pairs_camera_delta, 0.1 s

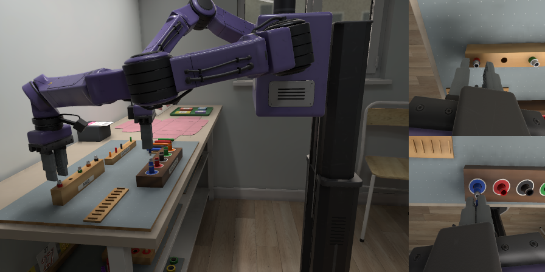R -165 24 866, 2 96 26, -7 -26 96, 6. L -384 98 777, 2 96 27, 34 -26 90, 25. Base. Camera 1183, -3 -96 -26

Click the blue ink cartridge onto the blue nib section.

R: position x=+1 y=+9 z=+2 grip=-6 | L: position x=+0 y=+18 z=+5 rotation rx=+0.0 ry=+0.0 rz=+0.1 | base forward=+0 left=+0 turn_left=+0.0
